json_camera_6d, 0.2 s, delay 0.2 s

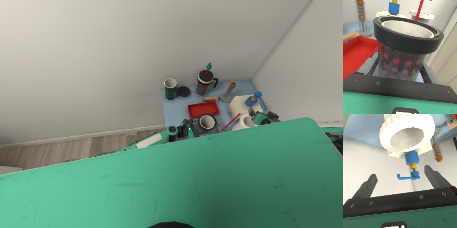R 461 4 658, 38 -34 86, -87 -44 21, 110. L 198 77 782, 95 -16 28, 28 85 -45, 89. Base. Camera 801, 0 -46 -89
{"right": {"position": [0.461, 0.004, 0.658], "rotation": [-0.305, 0.834, 0.461, -0.875, -0.436, 0.211], "gripper": 0.110}, "left": {"position": [0.198, 0.077, 0.782], "rotation": [0.170, -0.503, -0.847, 0.278, 0.850, -0.448], "gripper": 0.089}, "base": [0.000, 0.000, 0.000]}

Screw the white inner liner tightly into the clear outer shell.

{"right": {"position": [0.465, 0.000, 0.665], "rotation": [-0.631, 0.735, 0.249, -0.645, -0.675, 0.357], "gripper": 0.110}, "left": {"position": [0.198, 0.077, 0.783], "rotation": [0.170, -0.503, -0.848, 0.277, 0.850, -0.448], "gripper": 0.079}, "base": [0.000, 0.000, 0.000]}
